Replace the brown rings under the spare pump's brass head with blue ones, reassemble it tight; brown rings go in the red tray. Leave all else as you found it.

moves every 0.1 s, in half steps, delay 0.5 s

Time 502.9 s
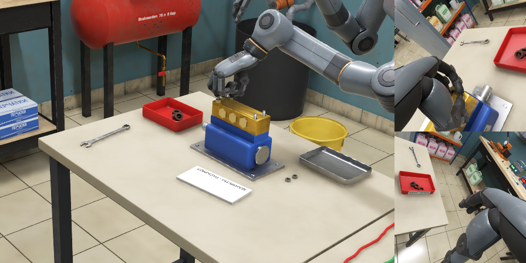C525 R546630732501600500400501501096t517487622i529606623m506607625r482607621e630646753 L523661648501600500599499517002t517468606i525444608m506456574r487460566e613626591

L497502499503598501500t501494498
L497502499502598499500t501497499i500504498
L497502499502600499500t500500499i500500499m500500501r500500501
L497502502503580501500t500501500i500499500
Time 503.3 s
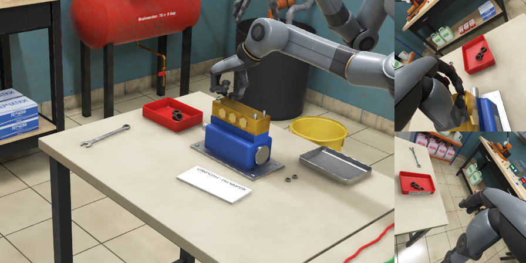C525 R547630732500600500400500501096t517487622i529606623m506607625r482607621e630646753 L523661648501600499584499446001t517467607i525443609m506456571r487459563e613614580

L497500502503542501500t499502500i500498500
L499500498500490500500t499503500i500497500
L501500497498440501500t500503501i501497500
L502500496498410501500t500503500i500497500
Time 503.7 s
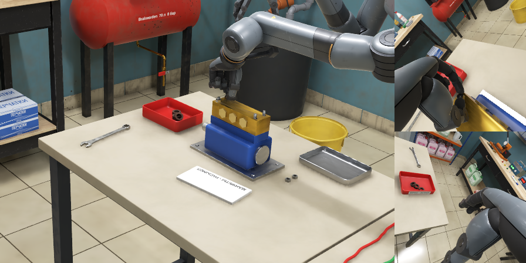C525 R547630732500600500400500501096t517487622i529606623m506607625r482607621e630646753 L523661649500600499535499406001t517467607i525443609m506456570r487459562e604604580

L502500496500402500500t500501500i500496500m500500501r500500501
L502500499503404501500m500500502r500500502
L501498502501404502500m500500503r500500503
L501498502498402501500t500497501i499504500m500500503e532560518
